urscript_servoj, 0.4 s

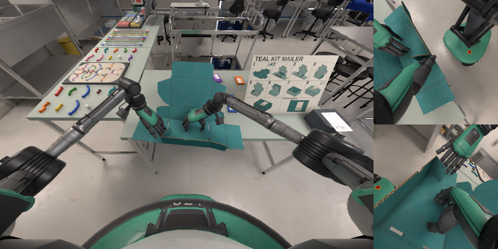R joints 51 30 -65 79 86 -62 -55, 468 -40 797, -6 1 -100, 4 100 0, 60, tips 13 9 124, 21 85 125, 4 82 124, -12 86 121, -27 86 110. L joints 40 36 -42 96 59 -101 -53, 427 205 850, -6 50 -87, 10 87 49, 26, tips 56 -104 74, 26 -139 102, 4 -150 106, -19 -145 97, -40 -122 85. Torso joints 295. Base. Head 0 50. Camera 106 1 1341, 58 0 -81, 0 -100 0
servoj([0.8923, 0.5272, -1.1258, 1.3703, 1.5068, -1.0748, -0.9567]) # right
rq_move(96) # right
set_thumb([0.013, 0.009, 0.124]) # right
set_index([0.021, 0.085, 0.125]) # right
set_middle([0.004, 0.082, 0.124]) # right
set_ring([-0.012, 0.086, 0.121]) # right
set_little([-0.027, 0.086, 0.110]) # right
servoj([0.6939, 0.6351, -0.7329, 1.6799, 1.0312, -1.7566, -0.9326]) # left
rq_move(186) # left
set_thumb([0.056, -0.104, 0.074]) # left
set_index([0.026, -0.139, 0.102]) # left
set_middle([0.004, -0.150, 0.106]) # left
set_ring([-0.019, -0.145, 0.097]) # left
set_little([-0.040, -0.122, 0.085]) # left
set_torso([0.295])
set_base([0.000, 0.000, 0.0000])
set_head([-0.0010, 0.8734])

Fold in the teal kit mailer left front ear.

servoj([0.8795, 0.5186, -1.1279, 1.3437, 1.5138, -1.0677, -0.9754]) # right
rq_move(93) # right
set_thumb([0.015, 0.009, 0.125]) # right
set_middle([0.004, 0.085, 0.125]) # right
set_little([-0.028, 0.087, 0.109]) # right
servoj([0.7910, 0.5422, -0.8507, 1.6147, 1.0354, -1.8452, -0.9570]) # left
rq_move(180) # left
set_index([0.027, -0.144, 0.096]) # left
set_middle([0.005, -0.153, 0.102]) # left
set_ring([-0.018, -0.145, 0.097]) # left
set_little([-0.040, -0.122, 0.086]) # left
set_base([0.000, 0.000, -0.0003])
